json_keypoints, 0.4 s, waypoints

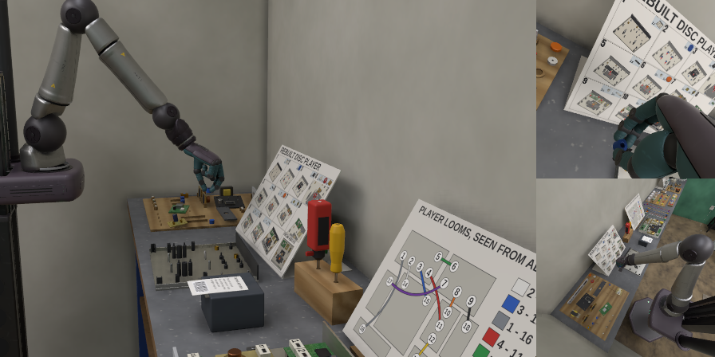R 507 -134 981, 0 0 -100, 96 -27 0, 6, tips 15 37 124, 24 58 125, 7 58 125, -10 42 56, -22 42 51. Base. Camera 225 -1802 1368, 26 94 -21, 96 -26 1
{"arm": {"points": [506.4, -134.4, 1100.5, 493.9, -130.6, 980.5, 519.2, -137.8, 980.5], "thumb": [15.4, 37.0, 123.9], "index": [23.8, 58.3, 125.2], "middle": [6.7, 58.2, 125.1], "ring": [-10.4, 42.2, 55.9], "little": [-22.0, 41.7, 50.7]}, "base": [0.0, 0.0, 0.000]}

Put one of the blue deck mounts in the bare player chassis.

{"arm": {"points": [407.3, -284.8, 1053.8, 398.4, -281.0, 933.8, 417.2, -287.8, 933.9], "thumb": [17.1, 51.0, 118.7], "index": [22.0, 50.0, 122.3], "middle": [6.2, 50.8, 122.0], "ring": [-10.6, 42.4, 55.6], "little": [-21.6, 41.6, 50.7]}, "base": [-0.1, 0.0, -0.001]}
